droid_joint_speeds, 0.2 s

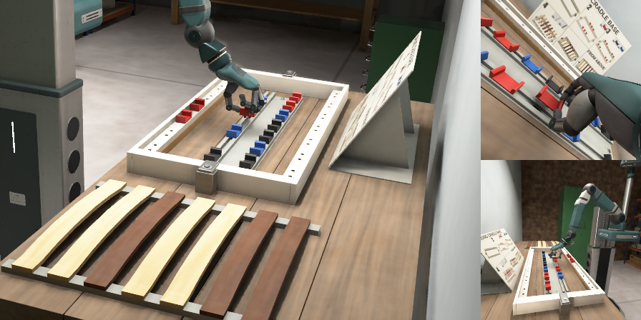R joints 90 51 117 -29 0, 76 -530 49, 0 -8 -100, 0 -100 8, 11, tips 17 28 107, 18 64 108, 6 43 69. Torso joints 716. Base. Camera -1534 -948 649, 89 23 -40, 28 -96 7

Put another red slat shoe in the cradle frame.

[0.00, 0.02, -0.54, 0.59, 0.00, 1.00, 0.000, 0.000, 0.000, 0.000, 0.000, 0.000, 0.000, 0.000, -0.009, -0.001, 0.000, 0.000, 0.00]
